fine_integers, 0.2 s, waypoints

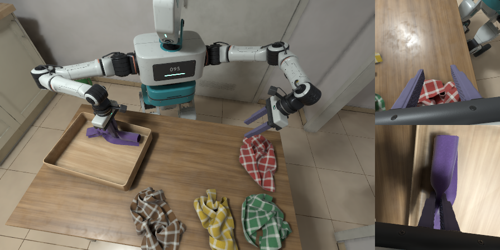R 303 -325 33, -3 1 -100, 87 -49 -3, 10. L 495 240 157, -19 -42 -88, -91 41 0, 60. Base. Camera 870 -168 800, -56 20 -80, 26 96 6
30322,-32536,3273,-26913,-15728,254,1033,49502,23991,15713,14706,-22768,3630,6040,0,0,0

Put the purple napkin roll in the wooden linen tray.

30628,-32696,3163,-26175,-15297,1131,769,49516,23997,15679,14707,-22766,3626,6040,-2,3,2
